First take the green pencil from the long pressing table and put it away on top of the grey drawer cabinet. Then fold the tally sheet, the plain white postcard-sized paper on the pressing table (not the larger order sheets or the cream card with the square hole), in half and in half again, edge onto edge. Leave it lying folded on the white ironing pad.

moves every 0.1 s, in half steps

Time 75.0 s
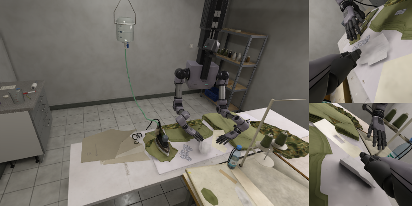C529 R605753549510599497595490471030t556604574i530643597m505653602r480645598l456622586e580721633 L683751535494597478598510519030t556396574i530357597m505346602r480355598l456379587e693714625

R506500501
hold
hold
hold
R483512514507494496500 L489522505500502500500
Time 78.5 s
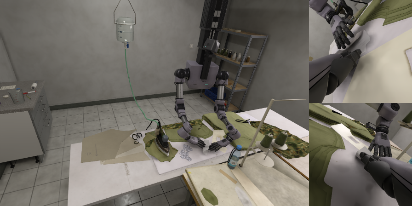C529 R613772547515598513599486495030t556604574i530643597m505653602r480645598l456623585e583715617 L673777539491597478598512513030t556396574i530356596m505347602r480355598l456378586e687715626

Li499506507m500502500l500499498
R495498503
R487498505
R481500506 Ll500499499
R481504506 Lm500502502
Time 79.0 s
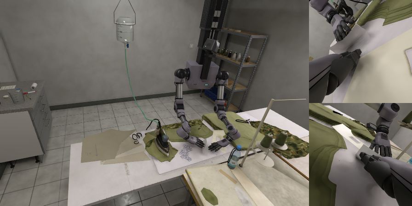C529 R611772548515598513599486495030t556604574i530643597m505653602r480645598l456623585e581716618 L673777539491597478598512513029t556396574i530356596m505348602r480355598l456379586e687715626

R483508506 Lm500501502l500498498
R485510505 Li499507507l500498498
R493508504 Lm500500502
R506502501 Lm500499500
R516500496 Lm500498499
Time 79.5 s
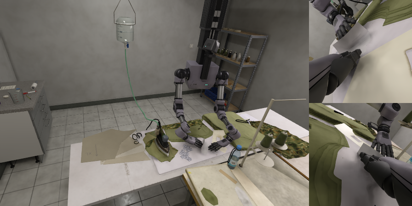C529 R609773549515598513599486495030t556604574i530643597m505653602r480645598l456623585e579716619 L673777539491597478598513513030t556396574i530357597m505347603r480355598l456377585e687715626

R517498494 Li499506507
R515498495
R515498495 Lm500499499
Li499507508m500499498
R504500499
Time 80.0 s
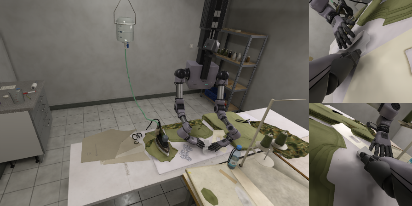C529 R612773548515598513599486495030t556604574i530643597m505653602r480645598l456623585e582715618 L673777539491597478598512513031t556396574i530356596m505346601r480355598l456377585e687715626

hold
Li499508508m500499498
Li499507507
R502500500
R508498498 Li499507507
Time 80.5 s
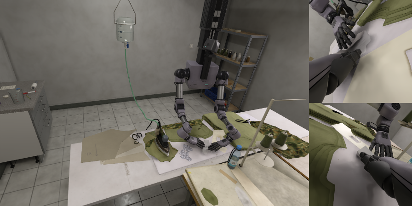C529 R613773548515598513599486495030t556604574i530643597m505653602r480645598l456623585e582715618 L673777539490597478598513513029t556396574i530357597m505348604r480355598l456377585e687715626

R512498497
R514498497 Lm500498496
R511500495 L502506502m500498496
R513500495 Lm500498495
R511500495 Lm500497494
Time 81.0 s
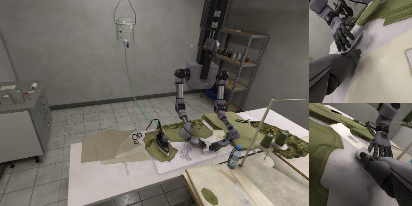C529 R616773546515598514599486495030t556604574i530643597m505653602r480645598l456623585e584715616 L673777539490597478598513513030t556396574i530357597m505346602r480355598l456377585e687715626

Lm500496493
Li499507507m500499500
Lm500501503
Lm500503505
R495498503
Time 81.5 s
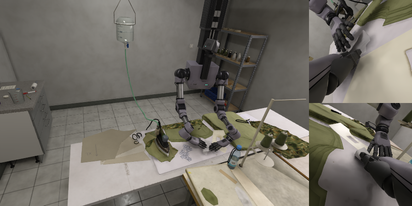C529 R616773546515598513599486495030t556604574i530643597m505653602r480645598l456623585e585714616 L673777539491597478598513513030t556396574i530357597m505346601r480355598l456377585e687715626

R481492508 Li499507507
R470490511
R464494512
R464502514
R468510513
